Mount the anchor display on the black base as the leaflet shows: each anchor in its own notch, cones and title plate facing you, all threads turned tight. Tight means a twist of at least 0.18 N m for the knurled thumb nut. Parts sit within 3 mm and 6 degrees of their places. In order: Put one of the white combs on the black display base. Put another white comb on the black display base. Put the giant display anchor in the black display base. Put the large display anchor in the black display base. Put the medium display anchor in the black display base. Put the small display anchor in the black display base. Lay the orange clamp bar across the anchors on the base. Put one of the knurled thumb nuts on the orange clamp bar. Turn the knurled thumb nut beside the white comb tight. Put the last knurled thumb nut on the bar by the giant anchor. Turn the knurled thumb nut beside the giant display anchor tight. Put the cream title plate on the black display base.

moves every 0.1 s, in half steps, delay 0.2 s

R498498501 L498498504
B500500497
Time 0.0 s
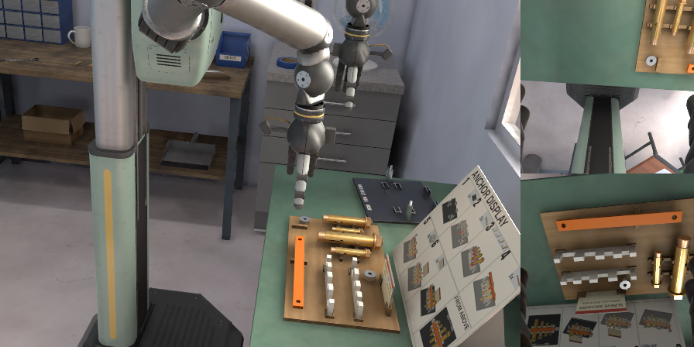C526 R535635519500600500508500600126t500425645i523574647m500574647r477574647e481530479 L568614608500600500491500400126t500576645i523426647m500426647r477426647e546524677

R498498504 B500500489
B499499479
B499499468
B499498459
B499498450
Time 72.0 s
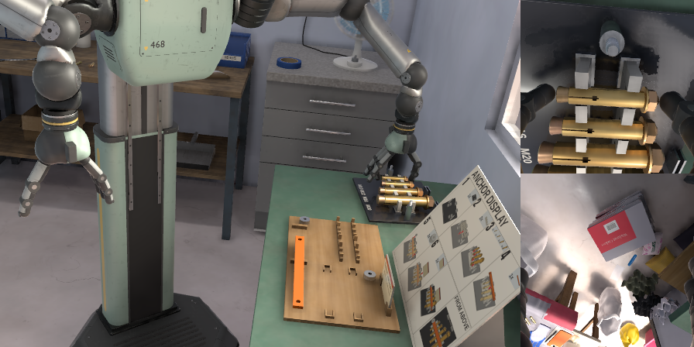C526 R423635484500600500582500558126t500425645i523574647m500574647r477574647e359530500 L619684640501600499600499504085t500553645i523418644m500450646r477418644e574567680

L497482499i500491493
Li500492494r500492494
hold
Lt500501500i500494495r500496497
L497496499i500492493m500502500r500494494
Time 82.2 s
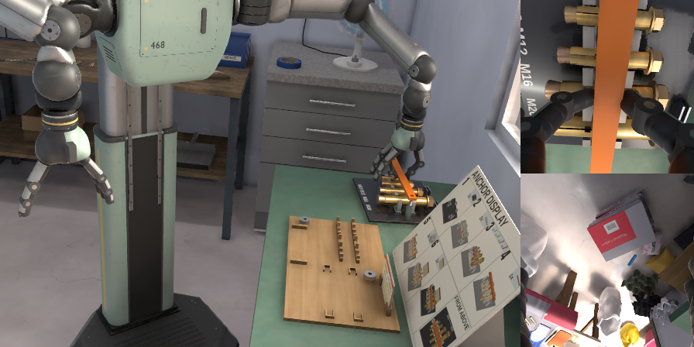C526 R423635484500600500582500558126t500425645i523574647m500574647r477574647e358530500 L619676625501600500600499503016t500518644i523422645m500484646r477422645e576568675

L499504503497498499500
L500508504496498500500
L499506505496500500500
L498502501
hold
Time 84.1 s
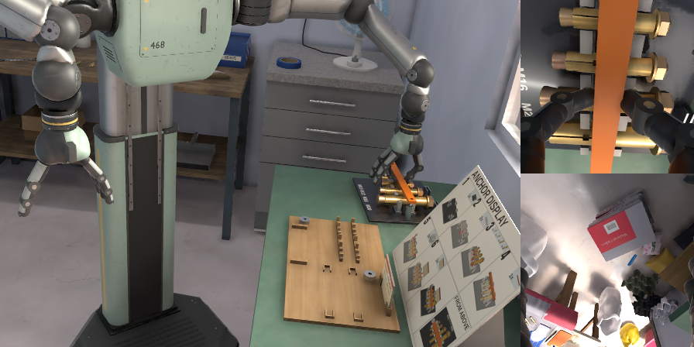C526 R423635484500600500582500558126t500425645i523574647m500574647r477574647e358530500 L619679626501600497600499504016t500518644i523422645m500484646r477422645e576568675

L498508501
L497506502
L497498502
hold
hold
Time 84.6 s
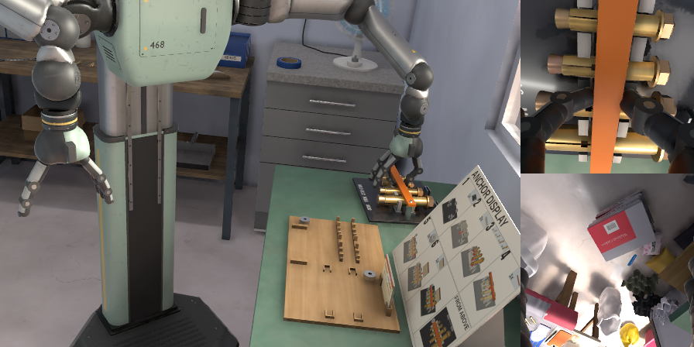C526 R423635484500600500582500558126t500425645i523574647m500574647r477574647e358530500 L619681626501600497600499504016t500518644i523422645m500484646r477422645e577569674

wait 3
L498500501
L500504500
L500506500
hold
L500500500
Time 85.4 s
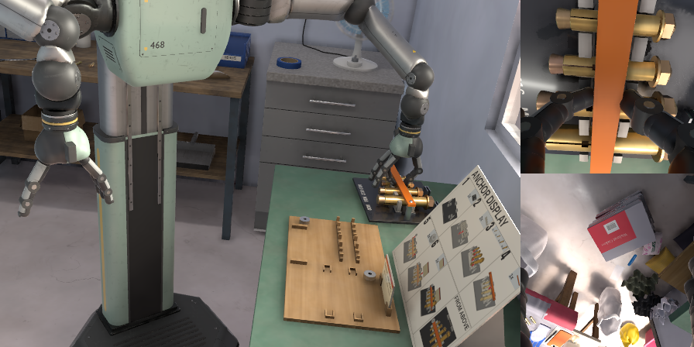C526 R423635484500600500582500558126t500425645i523574647m500574647r477574647e358530500 L619681626501600497600499504016t500518644i523422645m500484646r477422645e577569674

L498500501
hold
hold
hold
hold
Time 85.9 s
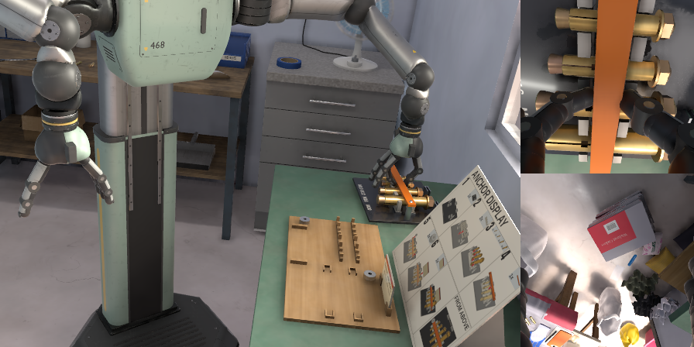C526 R423635484500600500582500558126t500425645i523574647m500574647r477574647e359530500 L619681626501600497600499504016t500518644i523422645m500484646r477422645e577569674

Lt500489496m500519493
Lt500495498m500509497
Lt500501500m500501500
Lm500499500
hold
L498498501t500501500m500498500
L498496501t500502500m500497500
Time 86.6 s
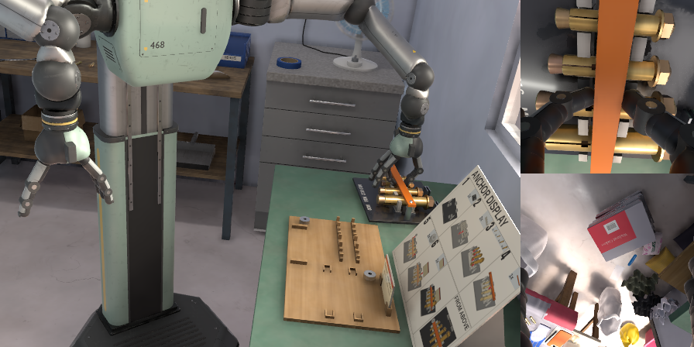C526 R423635484500600500582500558126t500425645i523574647m500574647r477574647e358530500 L619681626501600497600499504018t500520644i523422645m500484646r477422645e577569674

L498492501t500506500i500496498m500492500r500495498
L498480501t500509500i500488493m500490500r500486492
L497470499t500507501i500486492m500492501r500482489
L492468491500498500500i500483490m500496501r500484489
L489470476500494500500i500489493r500488491
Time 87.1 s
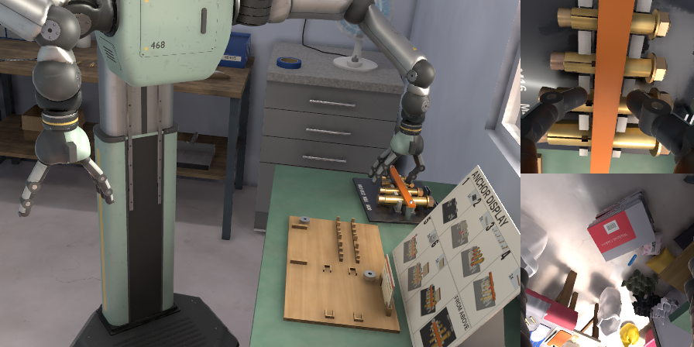C526 R423635484500600500582500558126t500425645i523574647m500574647r477574647e358530500 L620679626501600497600499504033t500526644i523415641m500475646r477414641e576568675

L482478453500488500500i500491494r500493494
L471486429503482501500i500495495r500495496
L467494415503478501500
L464500405500476500500
L462502406500474500500i500498499
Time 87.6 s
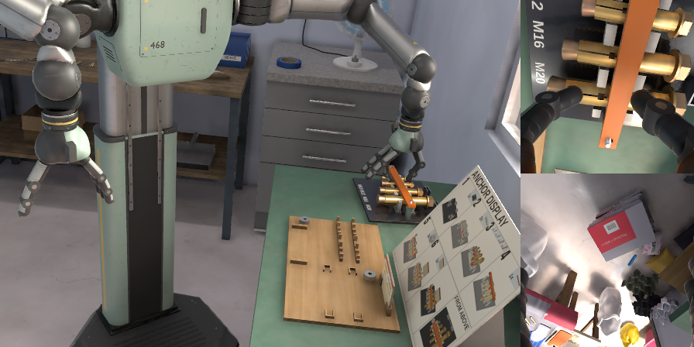C526 R423635484500600500582500558126t500425645i523574647m500574647r477574647e359530500 L615673613501600498599499515038t500529645i523400631m500472647r477398630e578568672

L462502406500474500500i500499500
L462502406500476500500e521504421
L462504406500476500500
L465504407500476500500
L463504408501476502500
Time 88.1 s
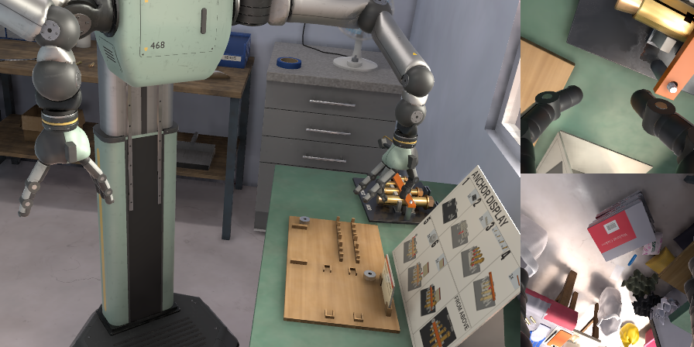C526 R423635484500600500582500558126t500425645i523574647m500574647r477574647e358530500 L605674587501600498593499538038t500529645i523397629m500472647r477397629e585570654

L462504406500476500500
L464504405500474500500
L465504407500474500500
L462504406500476500500e486510404
L463506408500476500500
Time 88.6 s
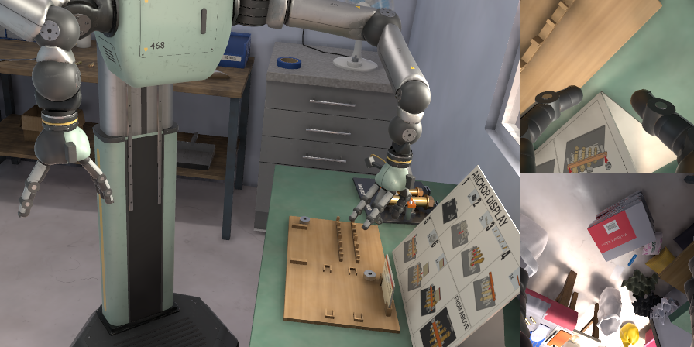C526 R423635484500600500582500558126t500425645i523574647m500574647r477574647e358530500 L596676560501600500581500559038t500529645i523398629m500472647r477397629e586573630

L465506407500476500500
L464508405500476500500
L465510412499478498500
L469516423499480498500
L476520438500484500500
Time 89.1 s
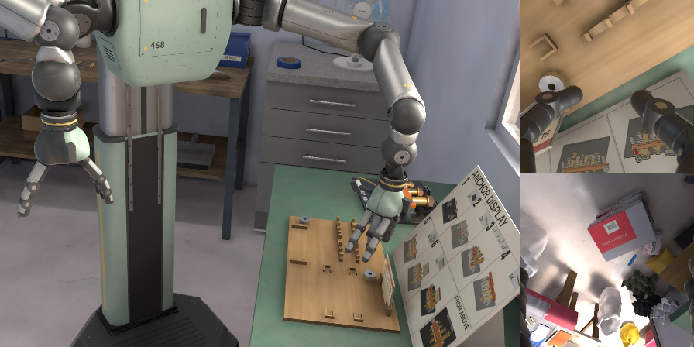C526 R423635484500600500582500558126t500425645i523574647m500574647r477574647e358530500 L586678534500600500565499576038t500529645i523398629m500472647r477397629e581577604

L486522464498490501500
L494522485
L499512498
hold
L500500504
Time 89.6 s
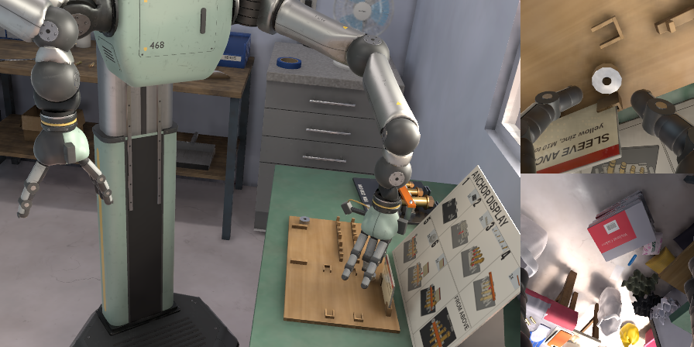C526 R423635484500600500582500558126t500425645i523574647m500574647r477574647e358530500 L581684521500600500556500583038t500529645i523398629m500472647r477397629e572582589

hold
hold
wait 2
L500498504
hold
L500498504500498500500
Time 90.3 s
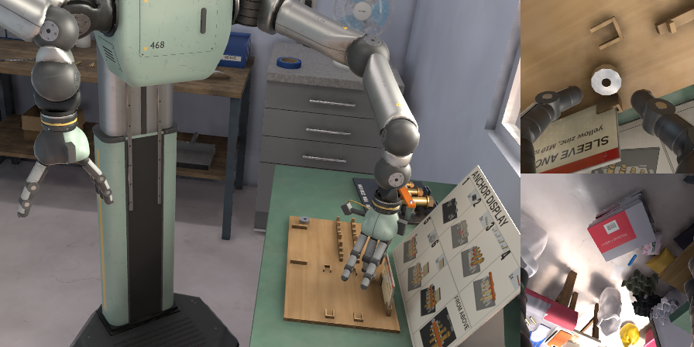C526 R423635484500600500582500558126t500425645i523574647m500574647r477574647e358530500 L581684522500600500556500583038t500529645i523398629m500472647r477397629e572583589

hold
hold
L497514502
L495530503
L498532504
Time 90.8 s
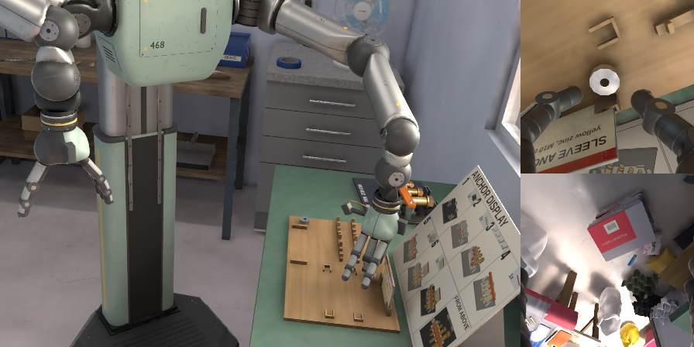C526 R423635484500600500582500558126t500425645i523574647m500574647r477574647e358530500 L582685522500600500556500583038t500529645i523398629m500472647r477397629e572583589

L499522503
L499512503
hold
hold
hold
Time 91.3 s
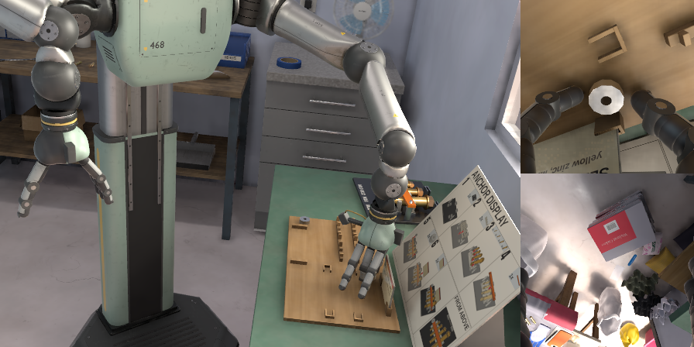C526 R423635484500600500582500558126t500425645i523574647m500574647r477574647e358530500 L581691522500600500556500583038t500529645i523398629m500473646r477397629e570586588

Lt500498500m500501500
Lt500495500m500505500
hold
Lt500495500
Lt500495500m500505500
Lt500495500
L499502503t500495500m500505500
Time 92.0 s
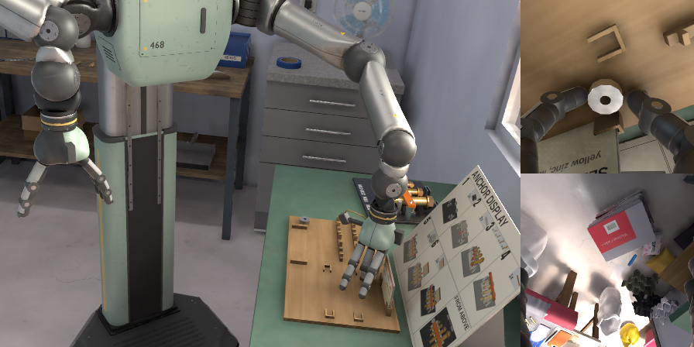C526 R423635484500600500582500558126t500425645i523574647m500574647r477574647e358530500 L581691522500600500556500583030t500525645i523398629m500477646r477397629e570586588

Lt500495500m500505500
Lt500495500m500505500
Lt500498499m500503499
Lt500495498i500502501m500508497r500503503
Lt500492497i500505504m500512495r500506505
L499500503t500491497i500506505m500513496r500506505
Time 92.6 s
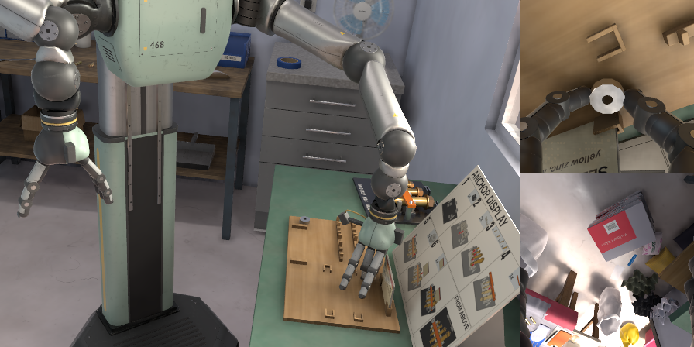C526 R423635484500600500582500558126t500425645i523574647m500574647r477574647e358530500 L581691522500600500556500583023t500521645i523398630m500480647r477397629e570586588

L499486503i500506505r500506505
L499472505i500506505r500506505
L500464521498494501500i500507505m500512496r500506505
L499466542500486500500i500507505r500506504e529478539
L502472568500478500500
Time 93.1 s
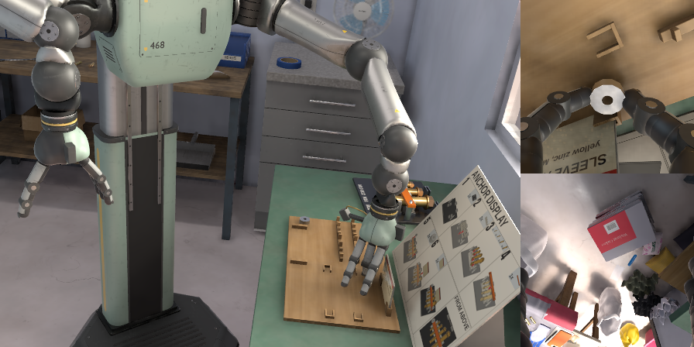C526 R423635484500600500582500558126t500425645i523574647m500574647r477574647e358530500 L581687523500600500555500583021t500520645i523406636m500482646r477406636e572585589

L504474588500470500500i500505503r500503502
L507480600501464502500r500504503
L509482603501460502500
L511484600500458500500i500503501r500502501
L514484600500454500500i500503501r500498499
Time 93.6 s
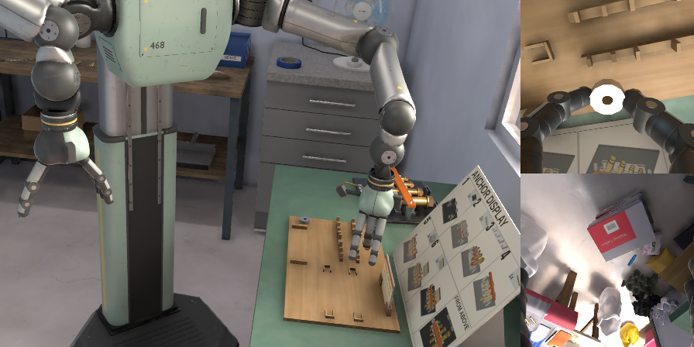C526 R423635484500600500582500558126t500425645i523574647m500574647r477574647e358530500 L583680547500600500527500596021t500520645i523414642m500481646r477413641e583581615

L516484599501452502500i500503502
L522484598501448502500i500505502
L524486597501444502500
L528486597500442500500i500502501
L532488595500442500500i500502501
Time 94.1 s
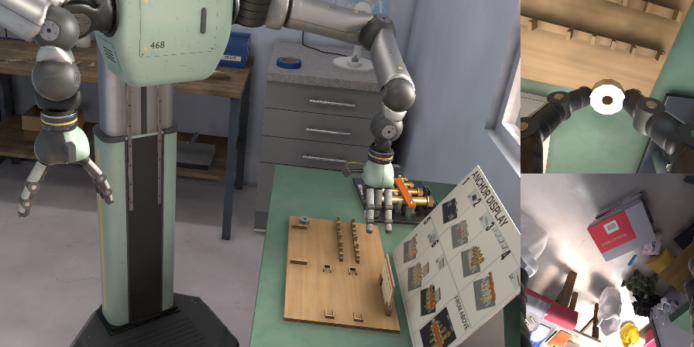C526 R423635484500600500582500558126t500425645i523574647m500574647r477574647e358530500 L587677571500600500484500599021t500520645i523420644m500481646r477413641e586578637

L534488596500440500500
L536488595500440500500
L535490593501440502500
L537488592500440500500
L537488592500440500500
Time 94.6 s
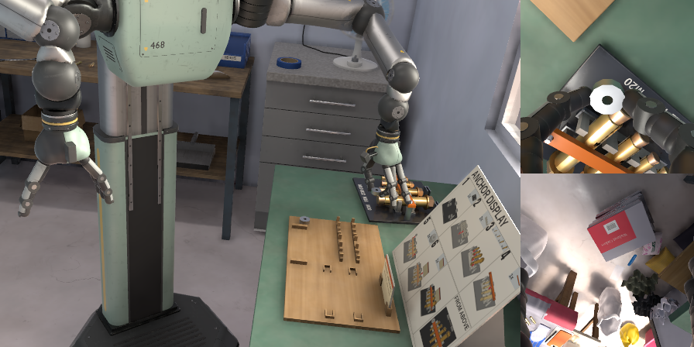C526 R423635484500600500582500558126t500425645i523574647m500574647r477574647e358530500 L596674598500600500433500574021t500520645i523422645m500481646r477412641e582573662

L536488595500438500500
L538490594500438500500
L538490594500440500500
L537490592500440500500
Re503500498 L535490593502440499500e474488538
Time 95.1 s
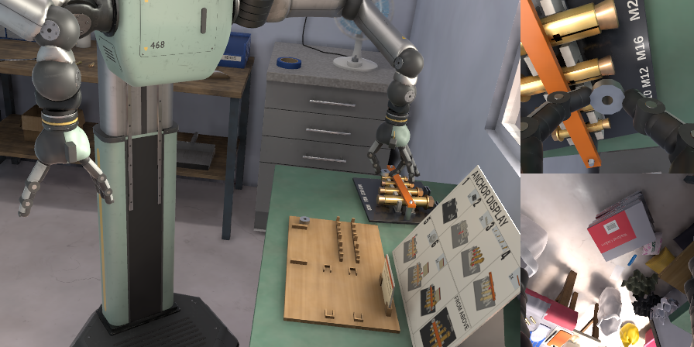C526 R423635484500600500582500558126t500425645i523574647m500574647r477574647e358530500 L607671623500600500403500524021t500520645i523423645m500481646r477412641e574566679

L536492590502440499500
L533496578499448498500
L524504565500460500500
L514512540500474500500
L507516519501488497500
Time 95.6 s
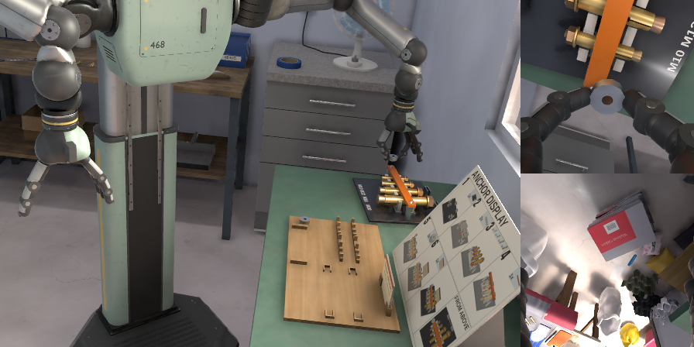C526 R423635484500600500582500558126t500425645i523574647m500574647r477574647e358530500 L617670647500600500404500471021t500520645i523423645m500481646r477412641e567562689

L500510507502496499500
L498502501
hold
L498496501499500498500
hold
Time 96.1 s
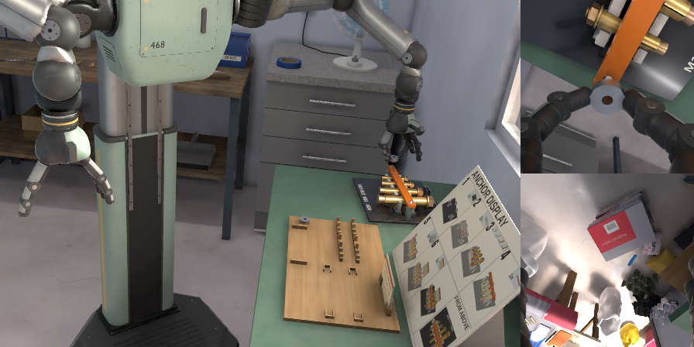C526 R423635484500600500582500558126t500425645i523574647m500574647r477574647e359530500 L619673651500600500408500462021t500520645i523423645m500481646r477412641e567563689

hold
L497498499
hold
L496498498
L494498497
hold
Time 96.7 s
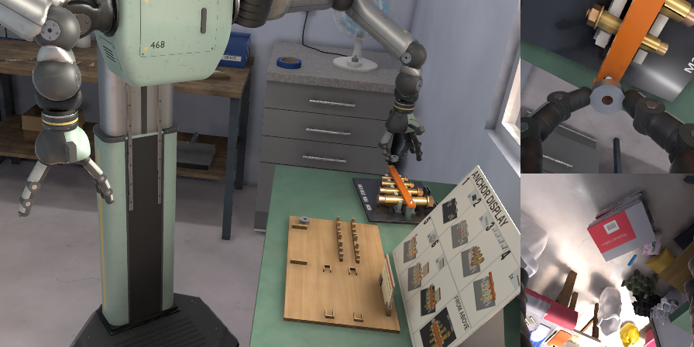C526 R423635484500600500582500558126t500425645i523574647m500574647r477574647e358530500 L619673651501600500408500462021t500520645i523423645m500481646r477412641e567562689

hold
hold
L499508503
L500518504
L499512503
L498502501
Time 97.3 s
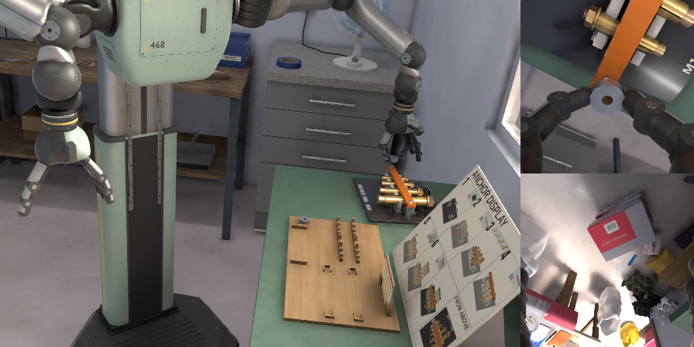C526 R423635484500600500582500558126t500425645i523574647m500574647r477574647e358530500 L618674651501600500408500462021t500520645i523423645m500481646r477412641e567563689

L498498501500500500500
hold
hold
L497502499
L497506499
L498506501
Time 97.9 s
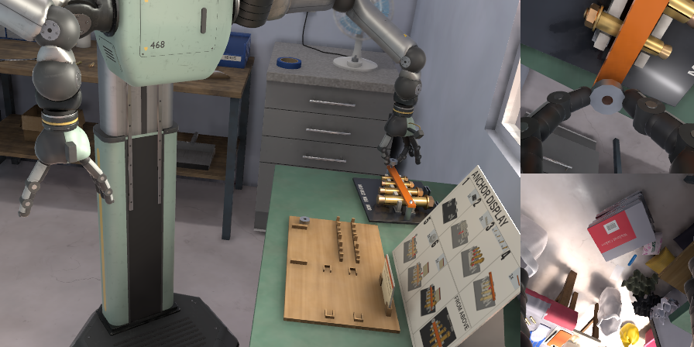C526 R423635484500600500582500558126t500425645i523574647m500574647r477574647e358530500 L619676651500600500408500462021t500520645i523423645m500481646r477412641e568563688

L498504501
hold
L498496501
hold
hold
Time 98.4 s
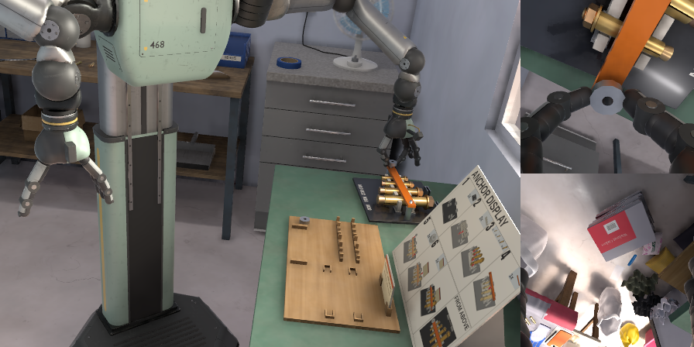C526 R423635484500600500582500558126t500425645i523574647m500574647r477574647e359530500 L618677651500600500408500462021t500520645i523423645m500482646r477412641e568563688

hold
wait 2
L500498500500546500500t500490497m500515494
L499498498500594500500
L497498499500608500500
L497498499500612500500
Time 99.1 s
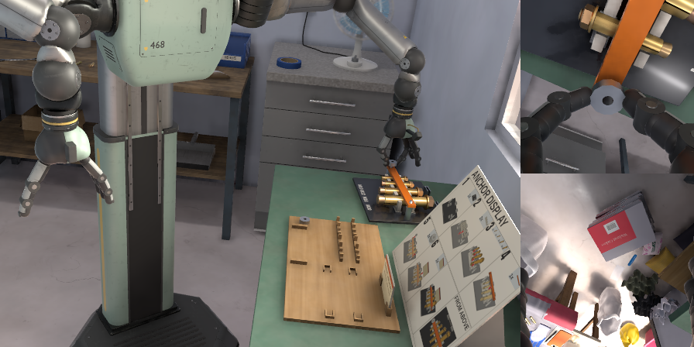C526 R423635484500600500582500558126t500425645i523574647m500574647r477574647e358530500 L619677651500600500403500476021t500520645i523423645m500482646r477412641e568563688

L497498499500612500500m500515494
L497498499500610500500
L497498499500610500500
L497496502500612500500
L497496502500610500500
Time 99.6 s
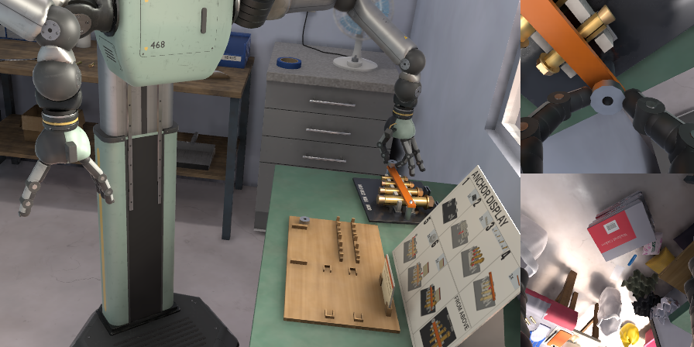C526 R423635484500600500582500558126t500425645i523574647m500574647r477574647e359530500 L619677651500600500430500572021t500520645i523423645m500482646r477412641e569562687

L497498502500610500500e501504502
L497498502500612500500
L497496502500610500500
L497498502500610500500
L497498502500612500500
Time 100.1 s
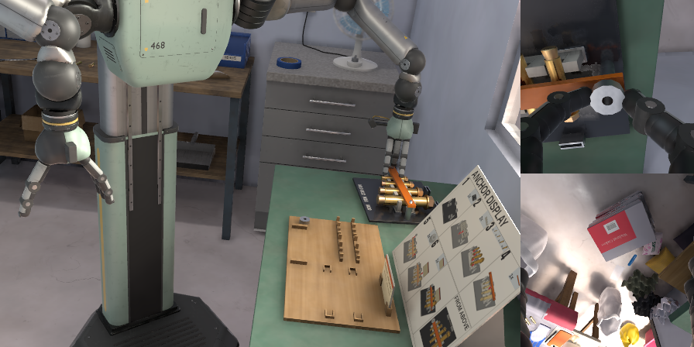C526 R423635484500600500582500558126t500425645i523574647m500574647r477574647e358530500 L619677651500600500529500596021t500520645i523423645m500482646r477412641e569562687

L497496502499610498500
L498496501499610498500
L499498503500610500500
L499496503500612500500e502504499
L499496503500610500500
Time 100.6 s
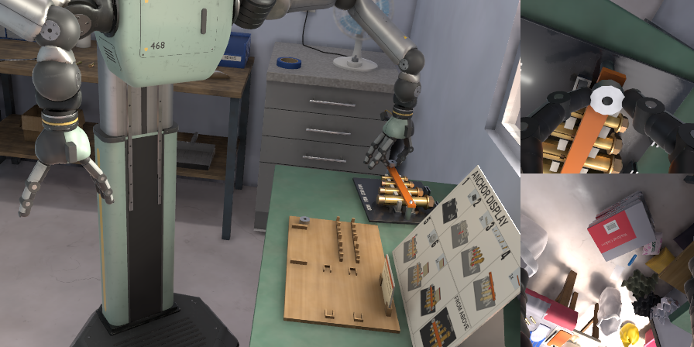C526 R423635484500600500582500558126t500425645i523574647m500574647r477574647e358530500 L618677651500600500598500522021t500520645i523423645m500482646r477412641e569561687

L499498503501610497500
L499498503501612497500
L499496503500612500500
L501496502500610500500
L501498502499610498500
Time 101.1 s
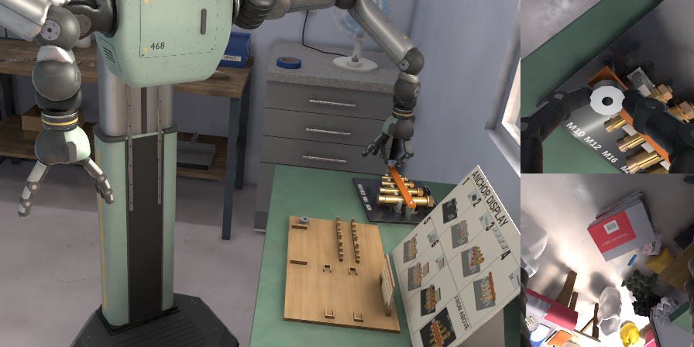C526 R423635484500600500582500558126t500425645i523574647m500574647r477574647e358531500 L618677651500600500566500425021t500520645i523423645m500482646r477412641e569560686

L501496502499610498500e501504502
L500496500500602500500
L500498500500564500500
L500496500499524498500
L500496500
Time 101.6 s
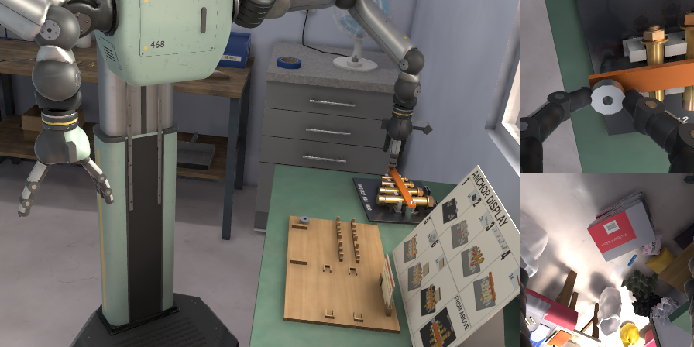C526 R423635484500600500582500558126t500425645i523574647m500574647r477574647e359530499 L618677651500600500464500407021t500520645i523423645m500482646r477412641e569560686

hold
L500496500500498500500t500492497m500511496r500499499
Lt500497499m500504499r500499500
Lt500501500m500499500
Lr500499499
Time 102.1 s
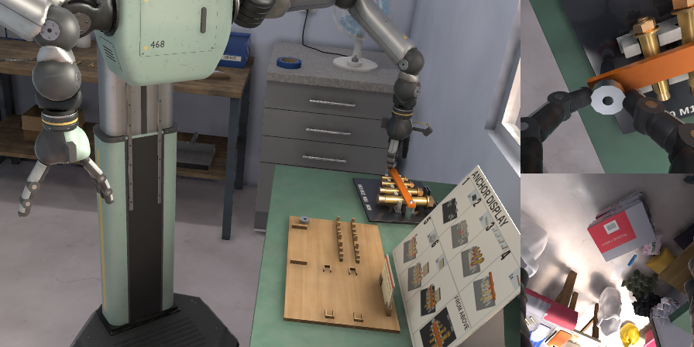C526 R423635484500600500582500558126t500425645i523574647m500574647r477574647e359530500 L618677651500600500460500408021t500521645i523423645m500482646r477413641e569560686

L500498500500490500500t500501500m500499500
L498496501500452500500t500501500
L498496501500412500500t500503500m500497500
L498496501500394500500t500504500m500496500
L497496499500390500500
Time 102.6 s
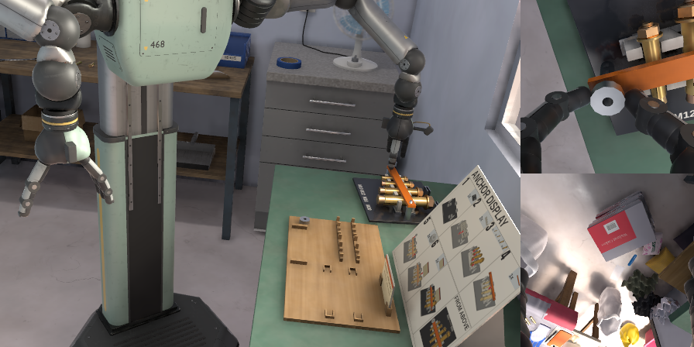C526 R423635484500600500582500558126t500425645i523574647m500574647r477574647e359530500 L619677651500600500475500403025t500523645i523423645m500480646r477413641e569560686

L496496500500388500500i500491495m500499500r500495497
L497498502500388500500i500486492m500499500r500490493
L498498501500390500500i500486492r500490492
L497498499500390500500i500487491r500494495
L497498499500390500500i500489492r500496497e499508503
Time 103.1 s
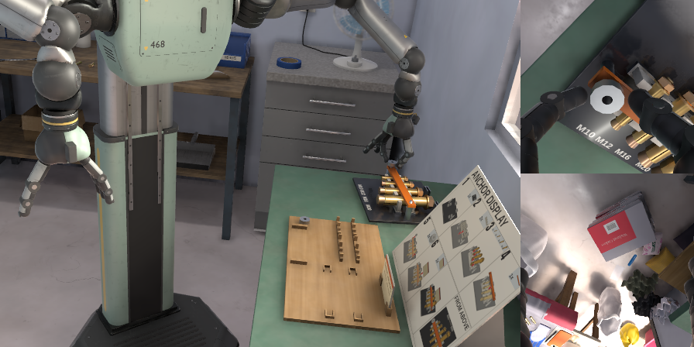C526 R423635484500600500582500558126t500425645i523574647m500574647r477574647e359530500 L618677651500600500571500430032t500526645i523416642m500476646r477408638e569560687

L498498501500390500500i500491493
L498498501500390500500
L497498502500390500500i500496497r500496496
L498498501500388500500r500496496
L498498501500388500500
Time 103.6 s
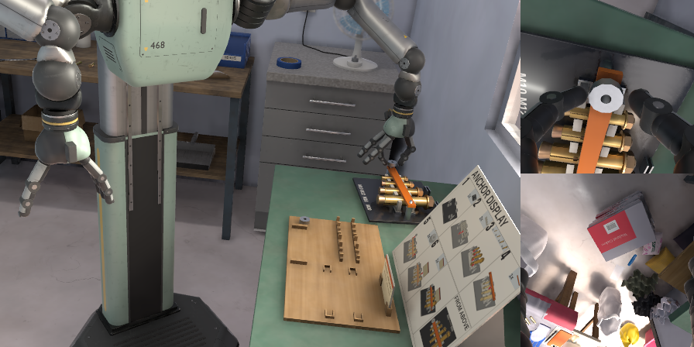C526 R423635484500600500582500558126t500425645i523574647m500574647r477574647e358530500 L619677651501600500596500527033t500527645i523400631m500476646r477402633e569561687

L497498499500390500500r500498498
L497498499500390500500r500495496
L497498502500390500500
L498498501500390500500
Re503500498 L498498501500390500500e499510503
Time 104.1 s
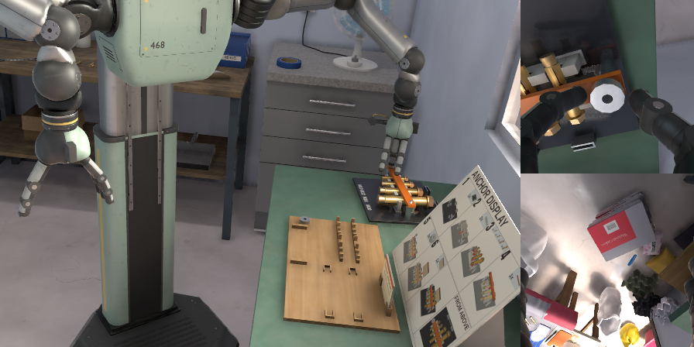C526 R423635484500600500582500558126t500425645i523574647m500574647r477574647e358530500 L619677651501600500522500597033t500527645i523397629m500476646r477403634e569561687

L498498501500388500500r500498498
L498498501500388500500
L497498502500388500500
L497498499499390498500r500498498
L498498501499390498500
